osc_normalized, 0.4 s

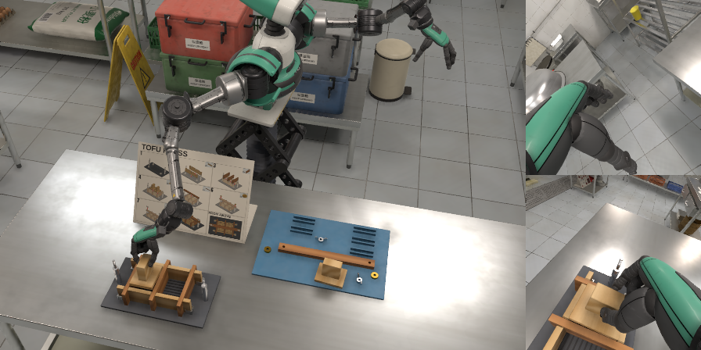R -106 -832 937, 5 -36 -93, -99 -15 1, 14, tips 15 26 124, 15 64 125, 7 45 62, -10 43 56, -22 42 51. L 573 90 1275, 0 0 -100, -100 0 0, 96, tips 15 12 123, 21 -106 124, 4 -106 125, -13 -107 122, -28 -104 102. Base. Camera 612 -1699 2330, -25 68 -69, 93 36 1

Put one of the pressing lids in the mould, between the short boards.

[0.003, -0.030, -0.049, 0.126, 0.022, 0.000, 1.00, 0.000, 0.000, 0.000, 0.000, 0.000, 0.000, 0.000, 0.000, 0.000, 0.000, 0.000, 0.000, 0.000, 0.000, 0.000, 0.000, 0.000, 0.000, 0.000, 0.000, 0.000, -1.00, 0.000, 0.000, 0.000, 0.000, 0.000, 0.000, 0.000, 0.000, 0.000, 0.000, 0.000, 0.000, 0.000, 0.000, 0.000, 0.000, 0.000, 0.000]
